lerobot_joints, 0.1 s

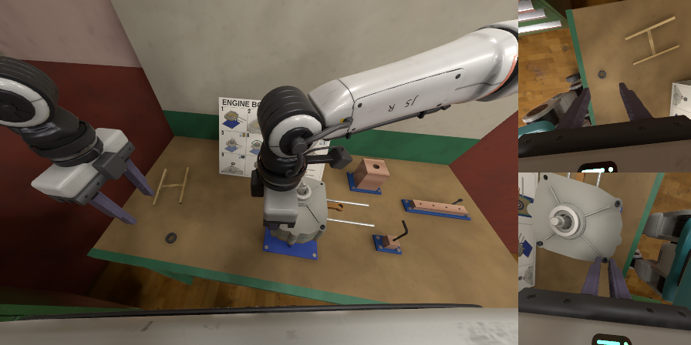R joints 108 20 -102 122 -78 77 12, 309 -38 176, 0 0 -100, -100 7 0, 16. L joints 114 67 -107 129 100 -88 -40, 345 270 196, 0 0 -100, 98 -17 0, 62. Torso joints 386. Base. Camera 146 -2 549, 63 -1 -77, -2 -100 0
{"right_j1.pos": 108.0, "right_j2.pos": 20.3, "right_j3.pos": -101.6, "right_j4.pos": 121.9, "right_j5.pos": -77.8, "right_j6.pos": 77.0, "right_j7.pos": 12.4, "right_grip.pos": 13, "left_j1.pos": 114.1, "left_j2.pos": 67.3, "left_j3.pos": -107.5, "left_j4.pos": 128.6, "left_j5.pos": 100.3, "left_j6.pos": -88.2, "left_j7.pos": -40.3, "left_grip.pos": 48, "t1.pos": 385.5, "forward.pos": 0.0, "left.pos": 0.0, "turn_left.pos": 0.0}

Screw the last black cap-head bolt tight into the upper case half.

{"right_j1.pos": 108.5, "right_j2.pos": 20.4, "right_j3.pos": -101.1, "right_j4.pos": 121.8, "right_j5.pos": -77.2, "right_j6.pos": 77.4, "right_j7.pos": 12.2, "right_grip.pos": 13, "left_j1.pos": 114.1, "left_j2.pos": 67.3, "left_j3.pos": -107.5, "left_j4.pos": 128.6, "left_j5.pos": 100.3, "left_j6.pos": -88.2, "left_j7.pos": -40.3, "left_grip.pos": 48, "t1.pos": 385.6, "forward.pos": 0.1, "left.pos": -0.1, "turn_left.pos": 0.0}
